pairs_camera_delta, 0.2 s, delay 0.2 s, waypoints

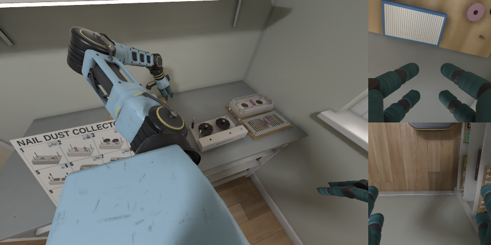R 349 193 234, 0 66 75, -30 -72 63, 112, tips 19 -66 131, 19 66 131, -19 66 131, -19 -66 131. L -104 -166 761, 20 56 80, -51 -64 57, 23, tips 19 20 131, 19 -20 131, -19 -19 131, -19 19 131. Base. Head 72 49. Camera 578, 0 -66 -75

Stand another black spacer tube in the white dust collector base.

R: position x=+1 y=+0 z=+0 rotation rx=+0.0 ry=+0.0 rz=+0.0 | L: position x=-52 y=-15 z=+26 rotation rx=+0.4 ry=-8.3 rz=-8.7 grip=+1 thumb thumb_x=+0 thumb_y=-1 thumb_z=+0 index index_x=+0 index_y=+0 index_z=-1 middle middle_x=+0 middle_y=-1 middle_z=+0 ring ring_x=+0 ring_y=+1 ring_z=+0 | base forward=+0 left=+0 turn_left=+0.0
